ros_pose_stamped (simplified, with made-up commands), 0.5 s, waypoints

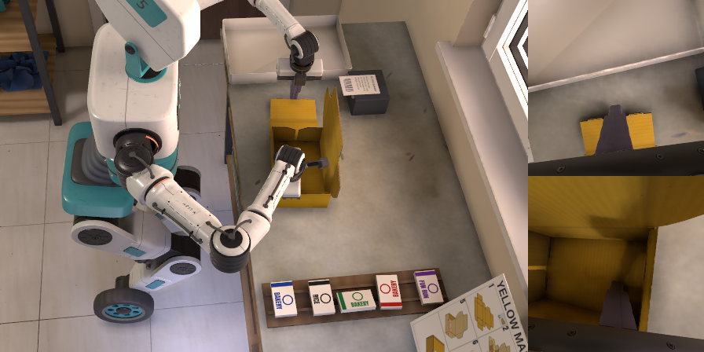R 459 -134 16, 16 28 -95, -5 -96 -29, 0. L 485 198 29, 0 16 -99, 100 0 0, 0. Base. Camera 203 -1147 1613, 9 55 -83, 100 -5 7
right_pose: {position: {x: 0.4585, y: -0.1345, z: 0.0162}, orientation: {x: -0.986, y: 0.038, z: -0.075, w: 0.144}}
right_gripper: {position: 0.0000}
left_pose: {position: {x: 0.4851, y: 0.1975, z: 0.0289}, orientation: {x: -0.706, y: -0.704, z: -0.056, w: 0.054}}
left_gripper: {position: 0.0000}
base: {forward: 0.0000, left: 0.0000, turn_left: 0.000}

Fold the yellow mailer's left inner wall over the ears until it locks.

right_pose: {position: {x: 0.4587, y: -0.1333, z: 0.0002}, orientation: {x: -0.986, y: 0.038, z: -0.073, w: 0.144}}
left_pose: {position: {x: 0.4848, y: 0.1824, z: 0.0499}, orientation: {x: -0.710, y: -0.702, z: 0.040, w: -0.041}}
